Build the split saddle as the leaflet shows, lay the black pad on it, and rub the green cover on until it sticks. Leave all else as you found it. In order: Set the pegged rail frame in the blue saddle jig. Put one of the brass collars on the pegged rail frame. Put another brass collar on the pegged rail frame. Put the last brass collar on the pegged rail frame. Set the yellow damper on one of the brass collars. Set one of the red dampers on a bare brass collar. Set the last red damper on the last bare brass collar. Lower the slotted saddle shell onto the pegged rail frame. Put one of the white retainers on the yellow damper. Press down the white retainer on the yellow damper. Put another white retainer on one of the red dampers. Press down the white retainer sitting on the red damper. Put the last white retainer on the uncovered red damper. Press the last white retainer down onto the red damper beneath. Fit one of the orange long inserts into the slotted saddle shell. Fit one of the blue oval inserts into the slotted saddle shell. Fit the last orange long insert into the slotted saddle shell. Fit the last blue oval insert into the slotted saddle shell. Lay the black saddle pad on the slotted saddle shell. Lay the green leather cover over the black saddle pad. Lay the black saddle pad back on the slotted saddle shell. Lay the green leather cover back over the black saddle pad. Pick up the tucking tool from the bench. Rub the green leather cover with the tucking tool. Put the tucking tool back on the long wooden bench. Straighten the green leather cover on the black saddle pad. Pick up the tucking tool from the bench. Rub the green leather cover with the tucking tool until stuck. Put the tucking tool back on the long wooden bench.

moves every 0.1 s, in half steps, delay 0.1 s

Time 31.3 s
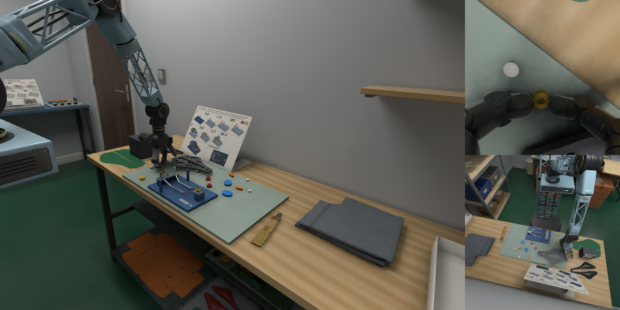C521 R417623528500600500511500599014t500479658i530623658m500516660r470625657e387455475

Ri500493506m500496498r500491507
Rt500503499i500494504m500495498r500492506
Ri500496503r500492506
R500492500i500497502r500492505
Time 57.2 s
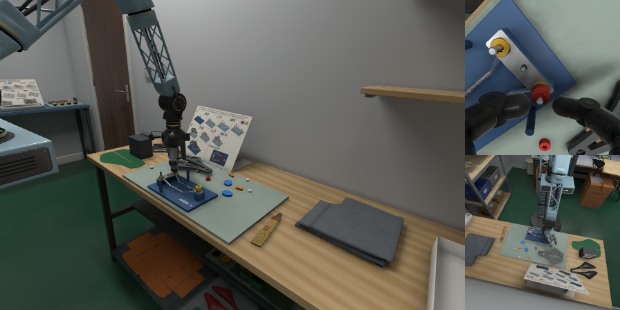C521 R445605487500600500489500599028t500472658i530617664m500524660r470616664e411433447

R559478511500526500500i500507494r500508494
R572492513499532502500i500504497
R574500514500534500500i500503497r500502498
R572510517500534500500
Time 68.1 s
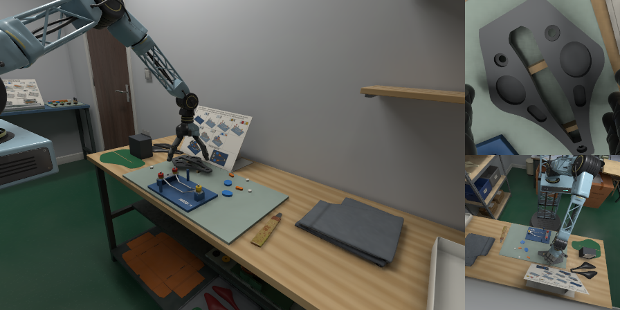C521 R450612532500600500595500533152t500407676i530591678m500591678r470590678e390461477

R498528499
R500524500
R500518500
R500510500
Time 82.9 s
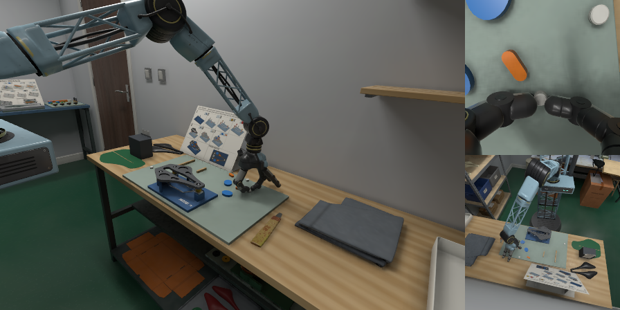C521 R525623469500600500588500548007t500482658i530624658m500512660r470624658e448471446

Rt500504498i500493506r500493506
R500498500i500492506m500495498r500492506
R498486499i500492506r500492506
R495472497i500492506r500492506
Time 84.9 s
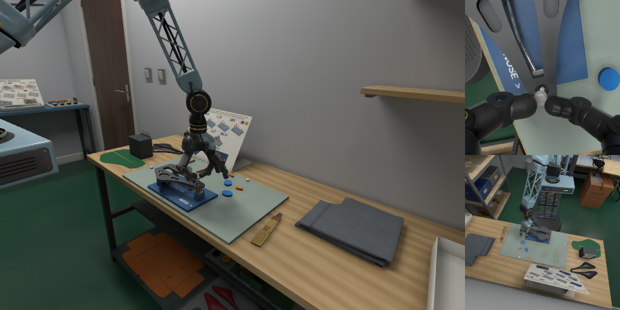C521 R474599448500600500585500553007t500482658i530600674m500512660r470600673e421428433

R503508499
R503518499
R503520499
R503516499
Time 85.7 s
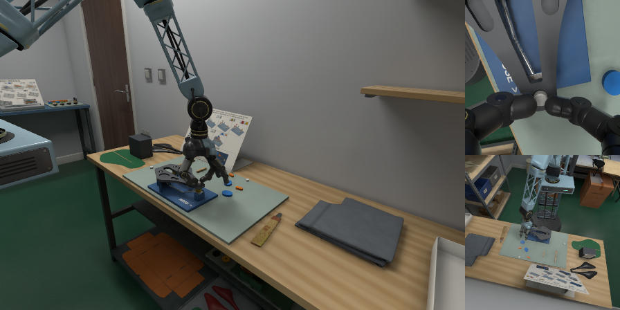C521 R475605448500600500585500553007t500482658i530600674m500512660r470600673e424432435

hold
hold
Rt500502499m500496498
Rt500501499m500498499
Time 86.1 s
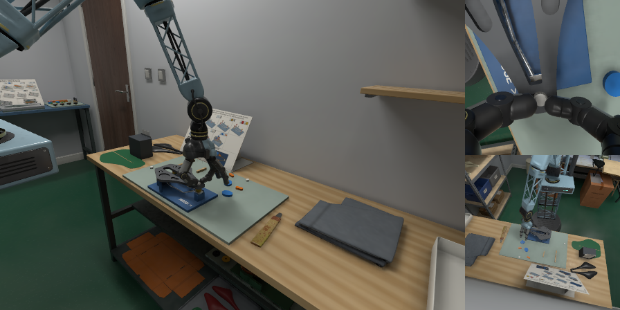C521 R475605448500600500585500553008t500481658i530600674m500513660r470600673e425432435

Rt500499500m500501500
R500500500
Rt500498500m500502500
Rm500502500
Rt500497500i500509495m500505500r500509495
Rt500498500i500516490r500514491
Rt500499500i500515490r500515490
Rt500501500i500512491r500512491
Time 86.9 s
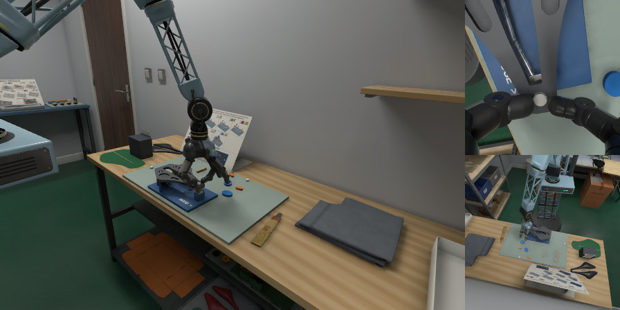C521 R475605448500600500585500553015t500479658i530612667m500517660r470610667e425432435

Ri500510492r500508494
Ri500507494r500506496
Ri500504496
Ri500502498r500504497
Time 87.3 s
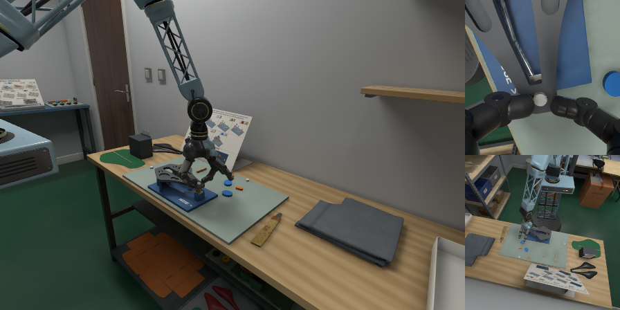C521 R475605448500600500585500553015t500480658i530623659m500518660r470621659e425432435

hold
hold
hold
R498494499
R495488497
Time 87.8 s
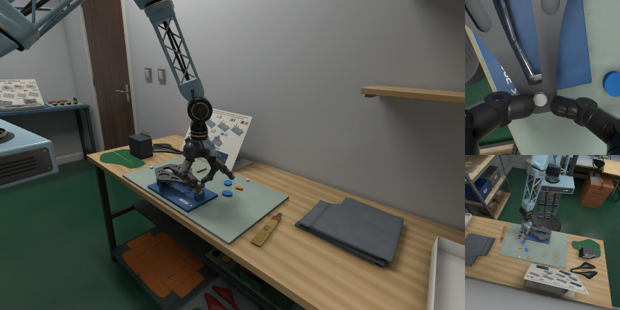C521 R475605448500600500585500553015t500480658i530625657m500518660r470624657e425432434

R485490490
R476496485
R483510489
R493520496
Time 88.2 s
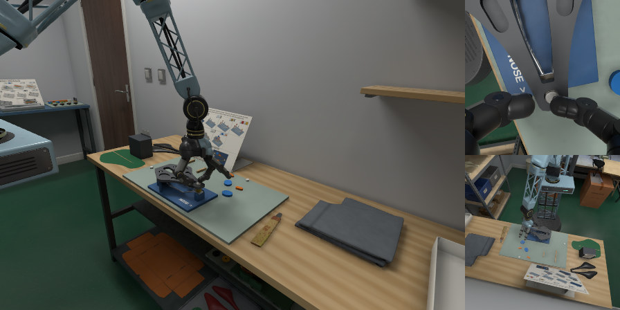C521 R471604445500600500585500553015t500480658i530625657m500518660r470624657e424430433

R500524500
R497524498
Rm500502505
R497516498m500503506
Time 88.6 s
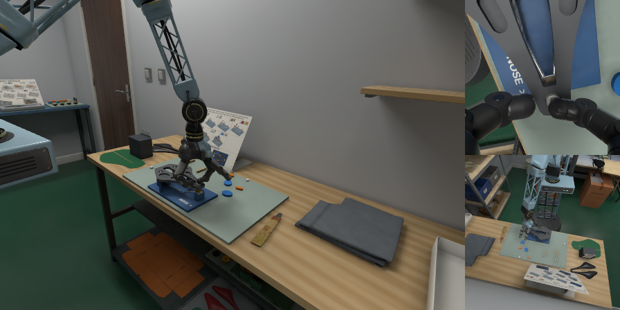C521 R471606446501600500585499553012t500480657i530625657m500516655r470624657e425431433

R497502498t500499501m500504507
R497488501m500505508
R510488506m500505507
R522496514m500504505
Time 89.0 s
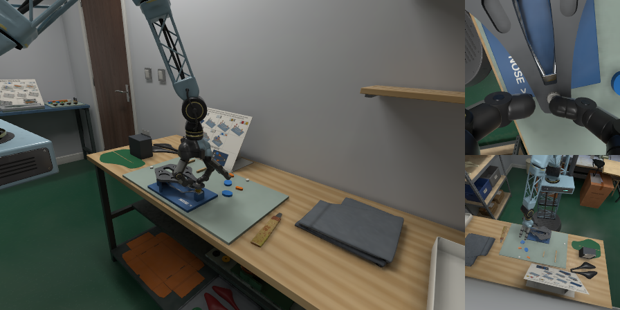C521 R472604446500600500585500553016t500480658i530625657m500520663r470624657e424430433

R519508512m500500499
R507512504m500498497
R500510500m500498497
hold
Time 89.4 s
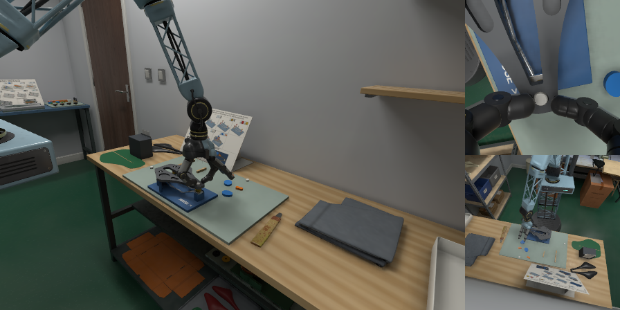C521 R474605448500600500585500553015t500480658i530625657m500518660r470624657e425432434

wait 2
Rt500503500m500497500
Rt500504500m500496500
Rt500504500m500496500
Rt500504500m500496500
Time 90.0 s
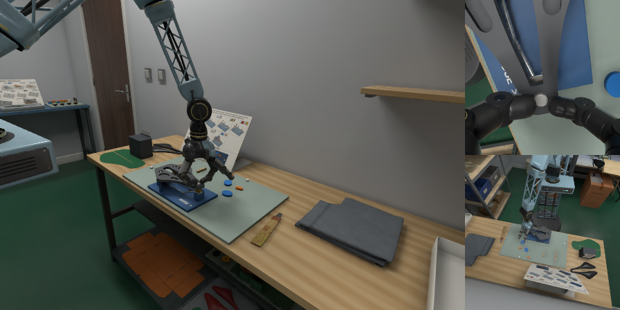C521 R474606448500600500585500553009t500482658i530625657m500515659r470624657e425432434

Rt500499500m500496501
Rt500500499m500499500
Rt500502498i500496503m500497498r500496503
Rt500505497i500493506m500494496r500493506
Ri500492506r500492506
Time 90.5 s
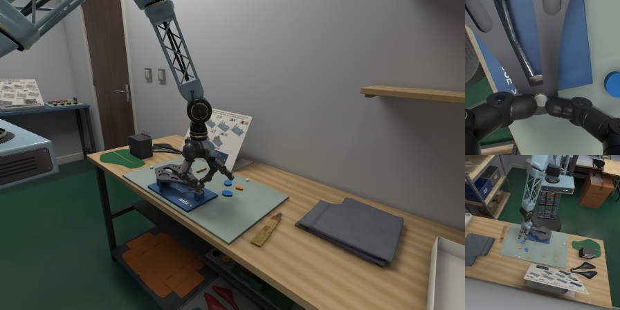C521 R474606448500600500585500553008t500482657i530621660m500513659r470621660e425433434

Rt500506498i500492506m500493497r500492506
Ri500492506r500492506
Ri500492505r500492505
R500500500i500492505m500492496r500492505
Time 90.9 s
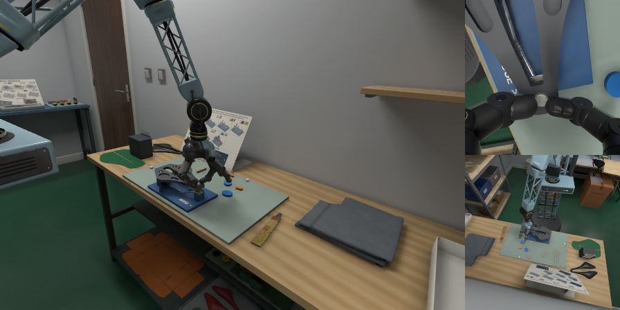C521 R474606448500600500585500553008t500483658i530611667m500513660r470611667e425432434

R500498500i500492505r500492505
R500496500i500492505r500492505
R500494500i500492505m500491495r500492505
R500494500i500491504r500492504
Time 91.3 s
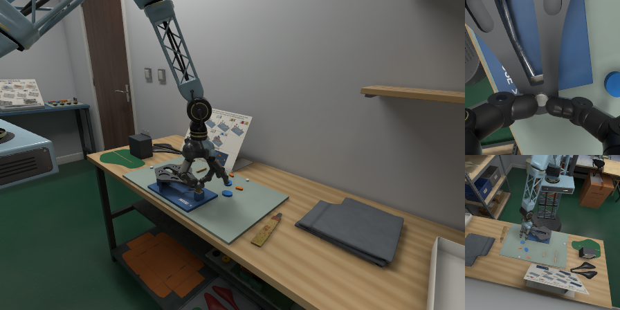C521 R474605448500600500585500553007t500483658i530601673m500514660r470601673e425432434

hold
hold
R502502501t500504498m500493497
R500504500t500501499i500501500m500498499r500501500
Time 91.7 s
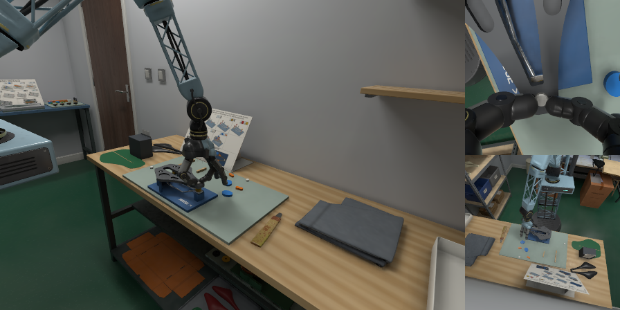C521 R474605448500600500585500553007t500483658i530595676m500513660r470596676e425432434

R500504500t500499500i500502500m500501500
hold
Rt500498500m500502500
Rm500502500
Rt500496500m500505500
R502498501t500492500i500509495m500509500r500509495
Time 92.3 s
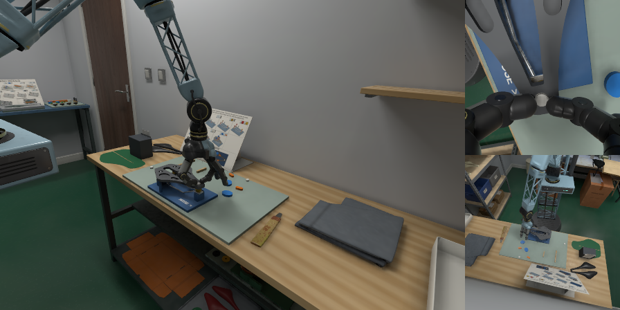C521 R474605448500600500585500553011t500481658i530597676m500515660r470597676e425432434

R507488507t500490500i500516491m500512500r500516491
R518478516500498500500t500494500i500516490m500507500r500520487
R540480537500494500500t500498500i500515489m500502500r500514490
R561492557500490500500t500501500i500513490r500511491
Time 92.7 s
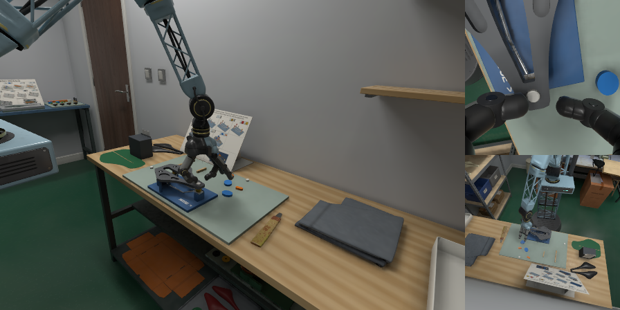C521 R479602452500600500584500555029t500473658i530614665m500525660r470616664e424432435

R572504569500486500500i500510492r500508494e515542536
R575508572500486500500
R577512573501486498500
R579516574501488498500i500501499r500501499
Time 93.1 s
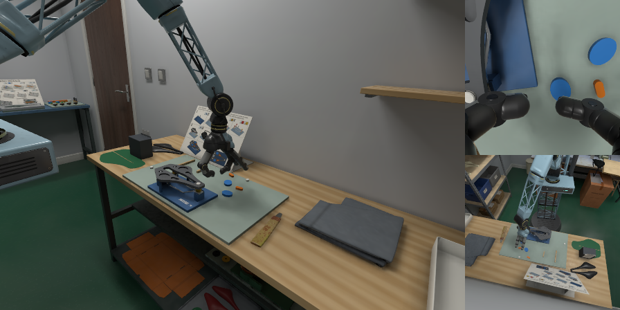C521 R495603467499600500578501563027t500474658i530624658m500524660r470624658e429443443

R577520573501488498500r500501499
R575522572501486498500
R576528570501486498500
R575534569503488499500
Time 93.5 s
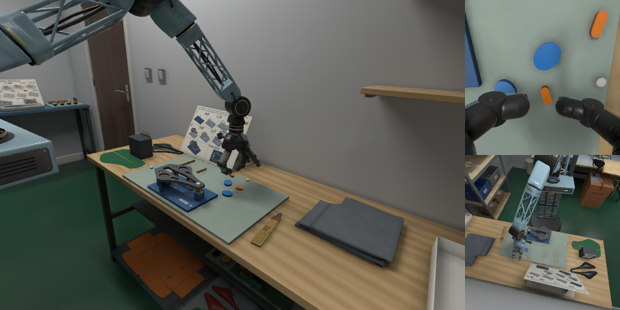C521 R511608482499600499571501570027t500474658i530624657m500524660r470624657e436458449

R569542563503488499500
R558548554502488497500
R537550535502492497500
R517544518
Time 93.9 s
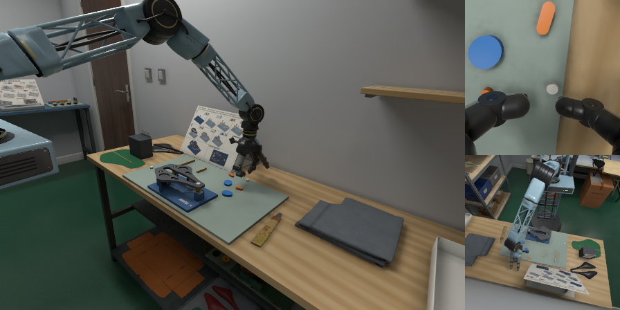C521 R523618494499600499565501576027t500474658i530624657m500524660r470625657e444476452

R507526504503498499500
hold
hold
hold
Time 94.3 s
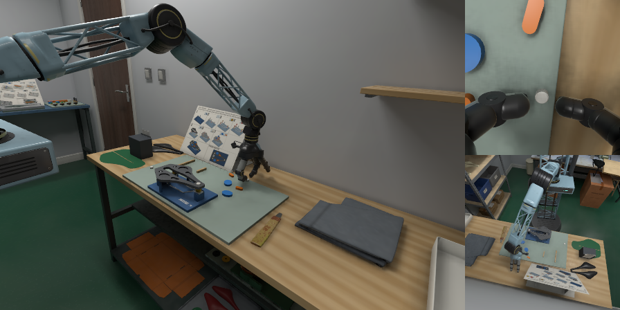C521 R524621494499600500564500577027t500474658i530624657m500524660r470625657e446479452

R500506500t500503500m500497500
R502512501t500505500m500496500
R500510500m500496500
R500504500t500504500m500496500
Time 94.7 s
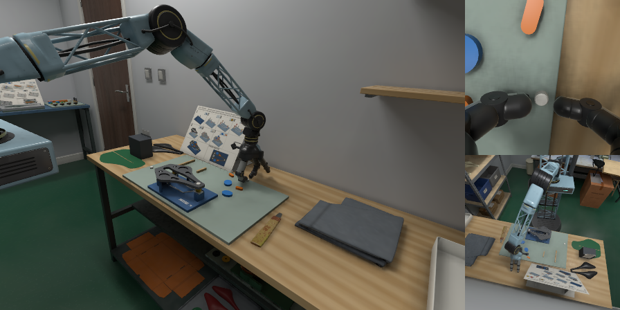C521 R525623495500600500564500576020t500478658i530624657m500521660r470625657e446480452

Rt500503500m500496500
Rt500503500m500496501
Rt500503500m500496501
Rt500504500m500495500
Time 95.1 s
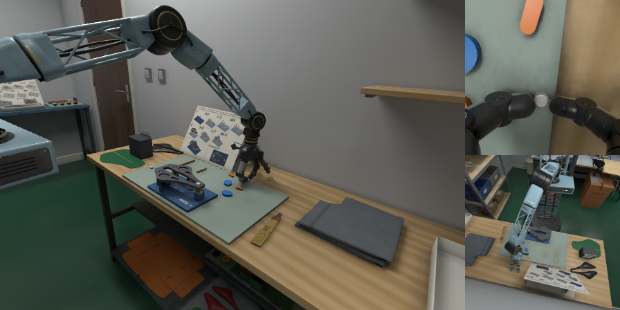C521 R525623494500600500564500576012t500481658i530624657m500516660r470625657e446480452

Rt500504500m500495500
Rt500504500m500495500
Rt500501498i500499501m500497498r500499501
Rt500502497i500494505m500495496r500493506
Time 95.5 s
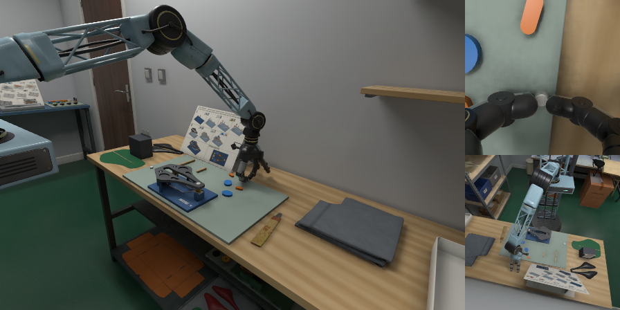C521 R525623494500600500564500576008t500483659i530624657m500514661r470624657e446480452

Ri500493506
R500498500t500504498i500492506m500494497r500492506
R498484499i500492506r500492506
R492472497i500492506r500492506e485476505
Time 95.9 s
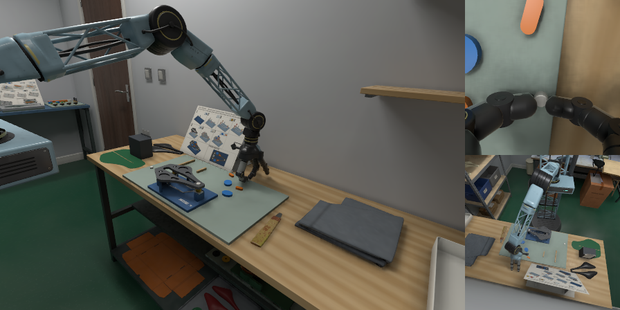C521 R524622494500600500564500576008t500482658i530615664m500513660r470615665e446479452

R469464497i500492505r500492505e469456508
R441464496i500492505r500492505e462438504
R418464491i500492505r500493504
R403464488498498499500i500493504r500493504
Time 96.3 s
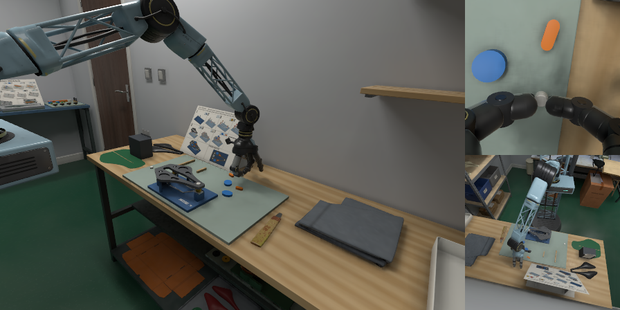C521 R513614493500600501564499576008t500482658i530605671m500514660r470606671e438466453

R396466488
R393468489499498502500
R393468489
R394470487499498502500
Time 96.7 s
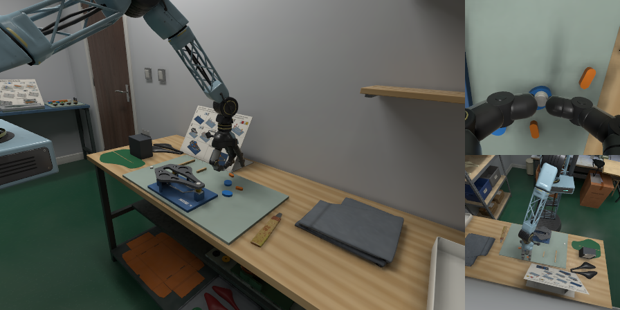C521 R491607491501600501564499577008t500482658i530601673m500514660r470601673e425450453

R392472488
R392474488
R392474488499498502500
R393476489
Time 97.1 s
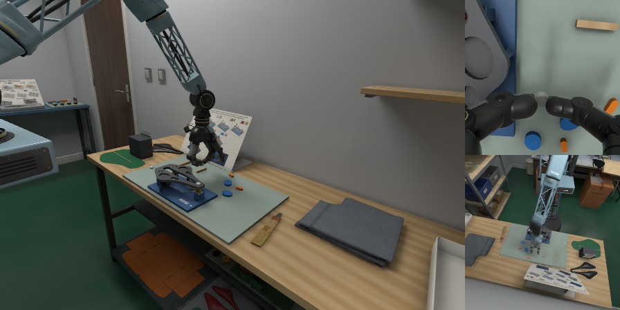C521 R467602489501600501562499578008t500482658i530601673m500514660r470601673e412437451

R398480490
R407486490497498501500e441470500
R424494492e451480502
R444500495e469490504
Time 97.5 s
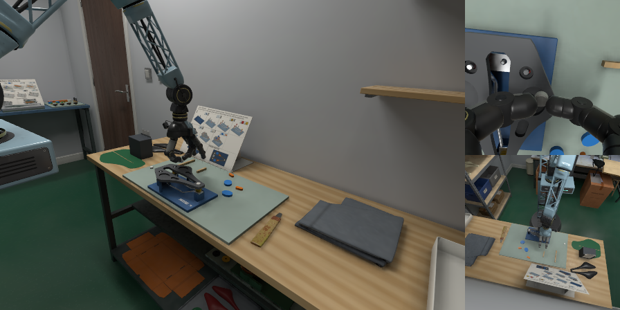C521 R447599487501600500562499579008t500482658i530601673m500514660r470601673e400430450

R472502496e486496503
Re497500501
hold
R500500500499500502500
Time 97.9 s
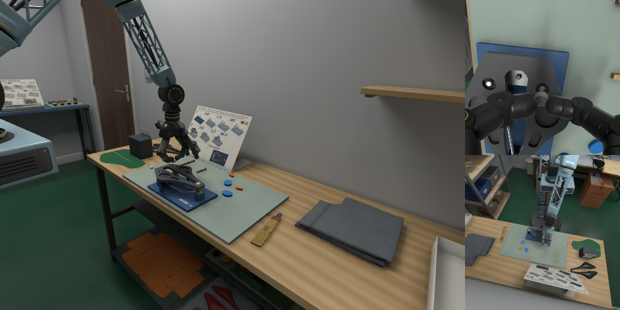C521 R444599486501600500562500579008t500482658i530601673m500514660r470601673e398429450

hold
hold
R500508500
R500518500
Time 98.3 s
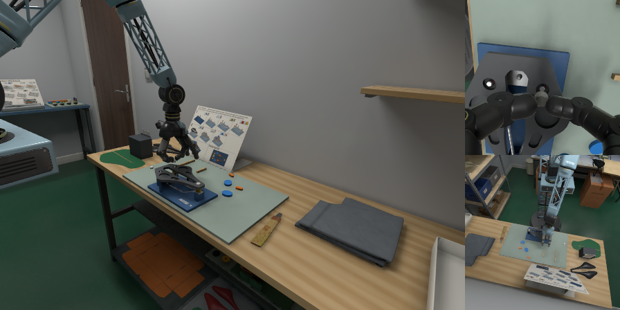C521 R444599486500600500562500579008t500482658i530601673m500514660r470601673e398430450

R500520500
R500516500
R500510500
R502510501
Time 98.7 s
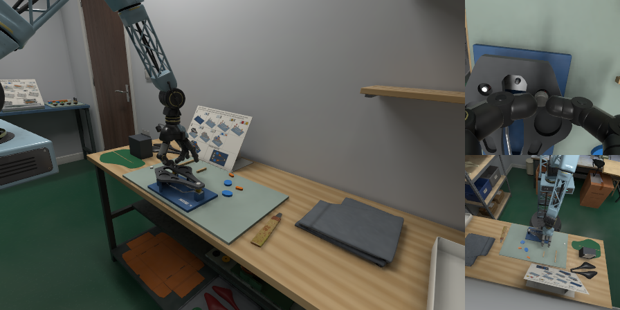C521 R443603486500600499562500579008t500482658i530601673m500514660r470601673e400432452

R502510501
R501510498
hold
hold
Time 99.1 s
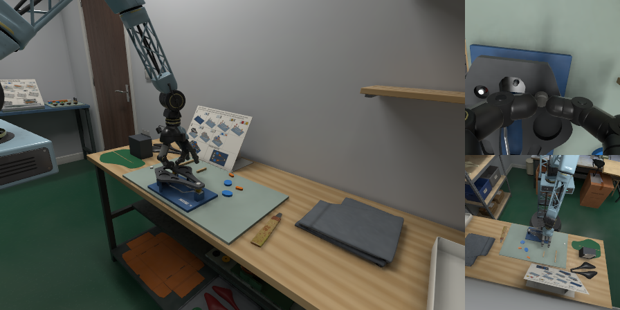C521 R444604486500600500562500579008t500482658i530601673m500514660r470601673e401433452

hold
R498496499
R500486500
R500480500
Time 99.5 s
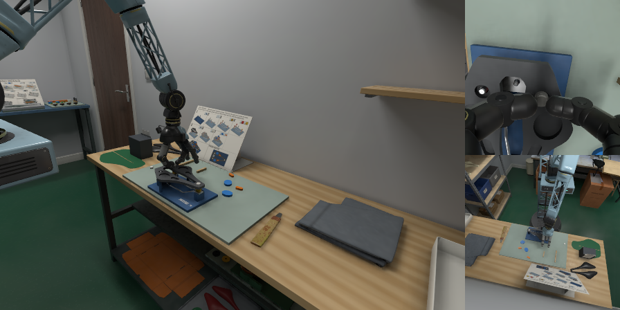C521 R444603486500600500562500579008t500482658i530601673m500514660r470601673e400432452

R500480500
R500488500
hold
hold
